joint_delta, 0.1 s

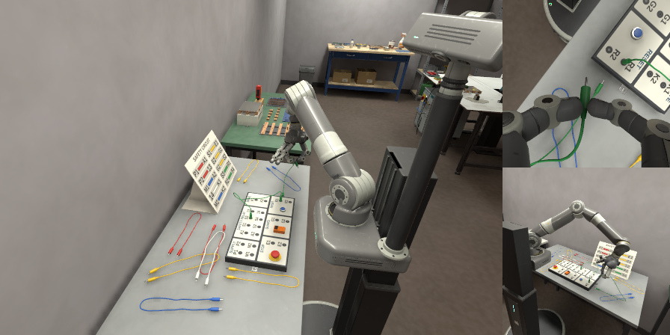R joints 46 49 -39 83 -124 -95 85, 234 -508 1061, -9 33 -94, 85 52 10, 4, tips 0 -16 158, 30 126 155, 0 11 161, -30 126 155. Torso joints 875. Base. Camera 303 886 1844, 10 -85 -51, -99 -13 2

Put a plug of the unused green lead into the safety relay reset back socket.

R468429468533477549437496t500510494i500500500m500481487r500499500 B500500500
